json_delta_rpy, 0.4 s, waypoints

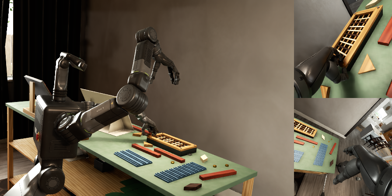R 423 -274 1361, 0 0 -100, 100 0 0, 96, tips 15 -12 123, 21 106 124, 4 106 125, -13 107 122, -28 104 102. L 666 296 903, 3 0 -100, -98 21 -3, 15, tips 17 -26 106, 17 -68 108, 7 -44 68, -10 -41 61, -22 -41 54. Base. Camera -291 -1600 1572, 43 88 -19, 90 -42 7

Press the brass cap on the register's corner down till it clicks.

{"right": {"position": {"x": 0.0, "y": 0.1, "z": 0.0}, "thumb": {"thumb_x": 0.0, "thumb_y": 0.1, "thumb_z": 0.0}}, "left": {"position": {"x": 0.1, "y": 0.5, "z": 7.7}, "thumb": {"thumb_x": -0.3, "thumb_y": 0.2, "thumb_z": 0.7}, "index": {"index_x": 0.0, "index_y": 0.4, "index_z": -0.2}, "middle": {"middle_x": -1.0, "middle_y": 0.0, "middle_z": 5.5}, "ring": {"ring_x": 0.0, "ring_y": 0.3, "ring_z": 3.2}, "little": {"little_x": 1.3, "little_y": 2.2, "little_z": 5.6}}, "base": {"forward": 0.0, "left": -0.1, "turn_left": 0.0}}
